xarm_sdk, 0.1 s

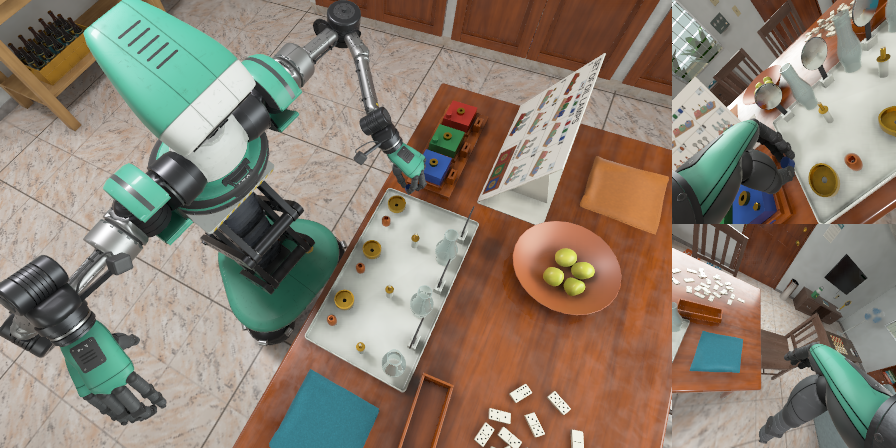R 397 -417 435, 0 0 -100, 94 -34 0, 96, tips 15 -12 123, 21 106 124, 4 106 125, -13 107 122, -28 104 102. L 445 301 109, 6 0 -100, -100 -4 -6, 9, tips 14 -34 124, 25 -56 125, 6 -60 125, -10 -43 56, -22 -41 51. Base. Camera 755 -260 1092, -36 31 -88, 78 62 -10
right.set_servo_cartesian([397.4, -417.5, 435.0, -179.9, 0.2, 70.1])
right.set_gripper_position(850)
right.move_thumb(15.0, -12.1, 123.1)
right.move_index(21.1, 105.7, 124.2)
right.move_middle(4.0, 106.3, 125.3)
right.move_ring(-12.5, 106.7, 121.6)
right.move_little(-28.1, 104.4, 102.2)
left.set_servo_cartesian([444.8, 301.2, 108.6, -176.6, -0.1, -87.6])
left.set_gripper_position(77)
left.move_thumb(14.1, -34.4, 124.2)
left.move_index(24.8, -55.9, 125.5)
left.move_middle(5.7, -60.4, 125.1)
left.move_ring(-10.1, -43.4, 55.7)
left.move_little(-21.9, -41.4, 50.7)
base.move(0.0, 0.0, 0.0)

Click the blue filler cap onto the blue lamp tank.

right.set_servo_cartesian([397.3, -417.4, 435.1, -180.0, 0.2, 70.1])
right.move_thumb(14.9, -12.0, 123.1)
right.move_index(21.1, 105.6, 124.3)
right.move_ring(-12.6, 106.7, 121.6)
left.set_servo_cartesian([433.2, 354.8, 116.8, -176.6, 0.2, -85.6])
left.set_gripper_position(0)
left.move_thumb(17.5, -56.0, 116.3)
left.move_index(21.9, -45.2, 121.3)
left.move_middle(5.5, -50.3, 120.9)
left.move_ring(-10.4, -42.9, 55.8)
left.move_little(-21.4, -41.2, 50.8)
